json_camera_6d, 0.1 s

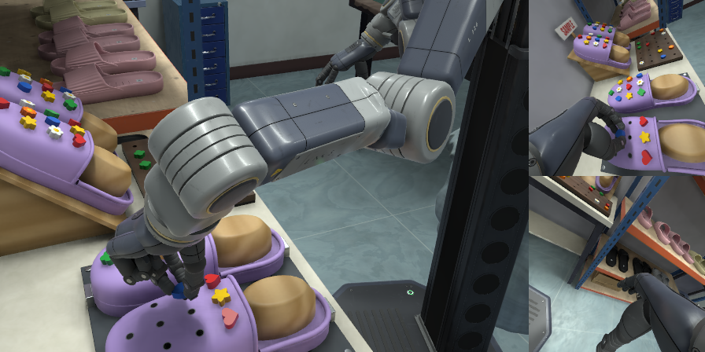R 196 -195 1332, -1 86 51, -100 4 -9, 96, tips 15 -12 123, 21 106 124, 4 106 125, -13 107 122, -28 104 102. L -89 116 586, 13 82 56, 75 29 -59, 9, tips 15 -34 124, 24 -57 125, 6 -60 126, -10 -43 56, -22 -42 51. Base. Camera 523, 1 -86 -51
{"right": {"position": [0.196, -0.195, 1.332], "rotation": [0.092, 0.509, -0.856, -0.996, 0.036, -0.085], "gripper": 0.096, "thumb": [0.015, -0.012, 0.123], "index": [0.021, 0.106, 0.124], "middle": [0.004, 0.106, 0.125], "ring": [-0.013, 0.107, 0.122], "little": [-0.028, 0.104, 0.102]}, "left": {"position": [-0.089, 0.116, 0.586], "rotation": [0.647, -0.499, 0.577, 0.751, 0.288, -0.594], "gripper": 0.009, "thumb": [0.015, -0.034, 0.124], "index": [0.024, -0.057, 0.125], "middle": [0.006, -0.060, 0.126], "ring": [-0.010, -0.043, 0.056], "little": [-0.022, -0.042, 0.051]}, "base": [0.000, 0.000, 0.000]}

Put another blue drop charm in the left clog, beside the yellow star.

{"right": {"position": [0.197, -0.195, 1.332], "rotation": [0.092, 0.508, -0.856, -0.996, 0.036, -0.085], "gripper": 0.096, "thumb": [0.015, -0.012, 0.123], "index": [0.021, 0.106, 0.124], "middle": [0.004, 0.106, 0.125], "ring": [-0.013, 0.107, 0.122], "little": [-0.028, 0.104, 0.102]}, "left": {"position": [-0.088, 0.125, 0.592], "rotation": [0.677, -0.489, 0.550, 0.723, 0.305, -0.620], "gripper": 0.000, "thumb": [0.015, -0.042, 0.122], "index": [0.023, -0.055, 0.124], "middle": [0.006, -0.054, 0.123], "ring": [-0.010, -0.042, 0.057], "little": [-0.022, -0.042, 0.052]}, "base": [0.000, 0.000, 0.000]}
